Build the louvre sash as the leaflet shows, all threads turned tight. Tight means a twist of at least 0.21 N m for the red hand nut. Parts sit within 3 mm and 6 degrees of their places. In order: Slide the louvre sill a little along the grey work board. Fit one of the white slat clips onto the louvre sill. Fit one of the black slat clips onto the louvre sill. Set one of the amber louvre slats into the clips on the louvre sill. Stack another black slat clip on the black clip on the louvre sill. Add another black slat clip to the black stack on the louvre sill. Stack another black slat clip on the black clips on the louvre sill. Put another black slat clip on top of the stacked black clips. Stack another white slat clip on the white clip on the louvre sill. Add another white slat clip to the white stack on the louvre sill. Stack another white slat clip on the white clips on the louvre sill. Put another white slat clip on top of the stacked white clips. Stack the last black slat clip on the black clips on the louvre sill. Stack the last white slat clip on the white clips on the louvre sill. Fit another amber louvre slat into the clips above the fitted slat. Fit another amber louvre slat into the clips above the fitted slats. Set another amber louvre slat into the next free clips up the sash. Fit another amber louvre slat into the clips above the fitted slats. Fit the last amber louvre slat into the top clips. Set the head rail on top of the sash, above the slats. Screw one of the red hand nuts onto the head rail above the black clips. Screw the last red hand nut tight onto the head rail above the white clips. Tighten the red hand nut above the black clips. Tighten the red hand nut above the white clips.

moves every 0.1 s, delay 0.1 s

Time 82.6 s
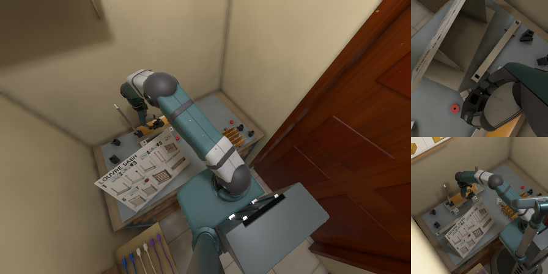C559 R425665372563576519435564460028t515526624i523569625m506568625e469566326

R466455508512534515500
R466456508510534516500
R465457508508534517500
R464458508506534519500
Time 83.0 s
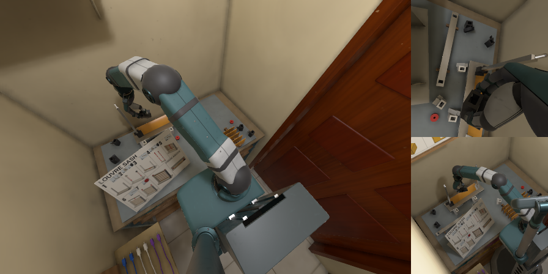C559 R408644375550587502414549514028t515526624i523569625m506568625e473556319

R462462508504533521500
R460466509503532522500
R459471509501530524500
R459475509499528524500
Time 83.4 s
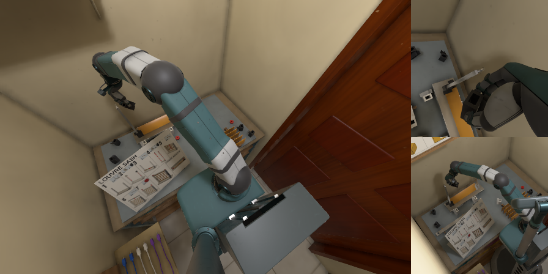C559 R393631378524597491418525551028t515526624i523569625m506568625e474554317

R464481508498523521500
R470487506497518518500
R481499504498511512500
R491507502499505506500
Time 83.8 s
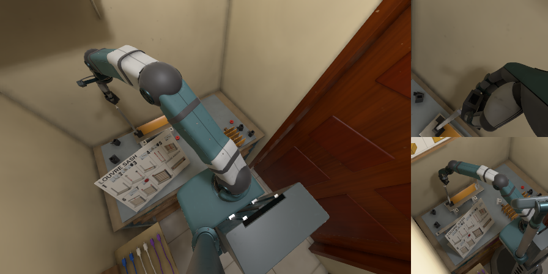C559 R377622381491599486435505576028t515525624i523569625m506568625e473554316

R497508501500502503500
hold
hold
hold
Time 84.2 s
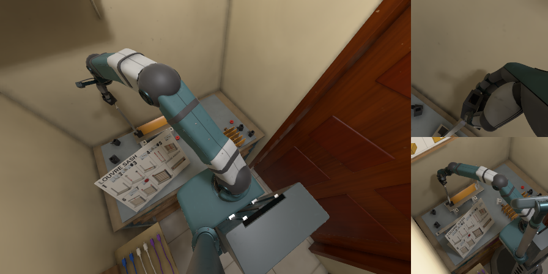C559 R374624381484598486439501580028t515525624i523569625m506568625e473555316

hold
R502505500501501502500
R503510500502501504500
R503512501
